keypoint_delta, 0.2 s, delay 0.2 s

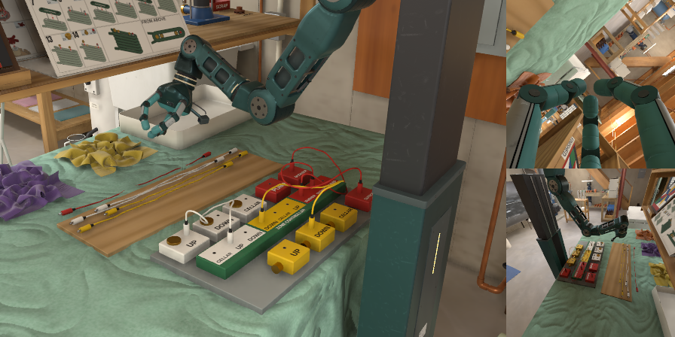R -237 503 1323, -41 42 -81, 5 -88 -48, 11, tips 0 -15 152, 11 7 151, -12 7 151. Base. Camera 1549, 1 42 91, 100 -2 0

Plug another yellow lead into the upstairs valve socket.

R516506478438476533424462543t500499501i503502501m498501501 B500500500
